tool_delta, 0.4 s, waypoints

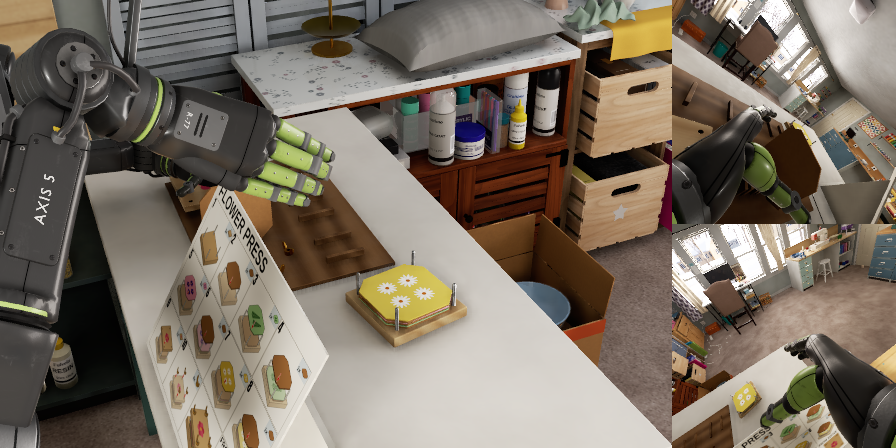R -79 391 757, 25 63 73, 91 11 -41, 96, tips 15 -12 123, 21 106 124, 4 106 125, -13 107 122, -28 104 102. L -220 765 1328, 36 8 -93, -93 -1 -36, 96, tips 15 32 110, 21 -126 110, 4 -127 111, -13 -126 108, -29 -121 88. Base. Camera 870, -2 54 84, 100 4 0

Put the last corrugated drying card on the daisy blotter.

R500500500500500500500 L496498538499501499500t500500500i500500500m500501500r500500500l500499499 B500500500
